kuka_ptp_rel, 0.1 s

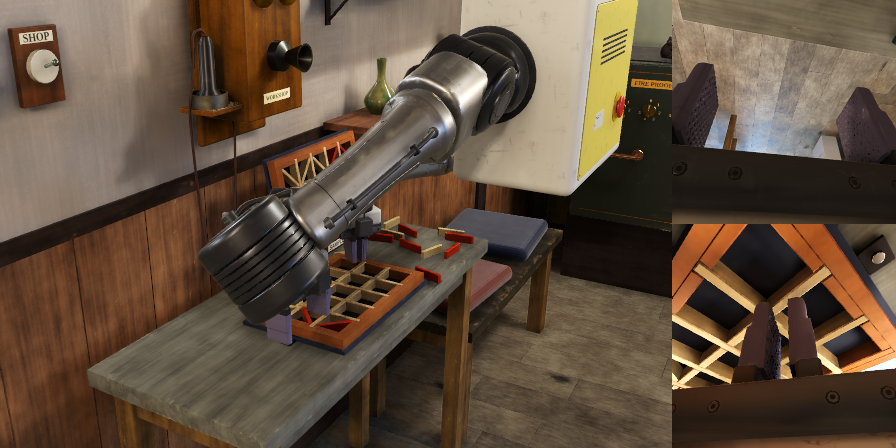R joints 39 33 -71 106 47 -89 99, 411 -127 60, 1 1 -100, -54 -84 -1, 11. L joints 20 72 -58 140 51 -82 65, 260 300 139, 0 -1 -100, 1 -100 1, 94. Torso joints 347. Camera -315 1119 668, 49 -80 -35, -85 -53 -1

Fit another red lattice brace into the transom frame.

R: PTP_REL {A1 -0.63, A2 3.51, A3 0.47, A4 1.49, A5 0.80, A6 1.52, A7 -3.08}
